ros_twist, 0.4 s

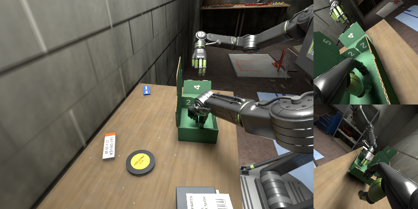R 466 -274 932, 0 35 -94, 1 94 35, 41, tips 15 18 124, 24 75 125, 6 75 125, -10 40 66, -21 39 59. L 472 27 817, 2 -1 -100, -18 98 -1, 28, tips 14 -27 124, 23 -68 125, 7 -73 125, -10 -40 66, -21 -39 60. Base. Camera 522 658 1356, 18 -81 -56, -98 -18 -6

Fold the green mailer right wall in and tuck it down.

right_twist: {linear: {x: 0.000, y: -0.001, z: 0.000}, angular: {x: 0.00, y: 0.00, z: 0.00}}
right_gripper: {position: 0.041}
right_thumb: {thumb_x: 0.000, thumb_y: 0.000, thumb_z: 0.000}
right_index: {index_x: 0.000, index_y: 0.000, index_z: 0.000}
right_middle: {middle_x: 0.000, middle_y: 0.000, middle_z: 0.000}
right_ring: {ring_x: 0.000, ring_y: 0.000, ring_z: 0.000}
right_little: {little_x: 0.000, little_y: 0.000, little_z: 0.000}
left_twist: {linear: {x: 0.000, y: 0.000, z: 0.000}, angular: {x: 0.00, y: 0.00, z: 0.00}}
left_gripper: {position: 0.054}
left_thumb: {thumb_x: 0.003, thumb_y: 0.011, thumb_z: 0.001}
left_index: {index_x: 0.000, index_y: -0.002, index_z: -0.001}
left_middle: {middle_x: 0.000, middle_y: 0.000, middle_z: 0.000}
left_ring: {ring_x: 0.000, ring_y: 0.000, ring_z: 0.000}
left_little: {little_x: 0.000, little_y: 0.000, little_z: 0.000}
cmd_vel: {linear: {x: 0.000, y: 0.000}, angular: {z: 0.000}}
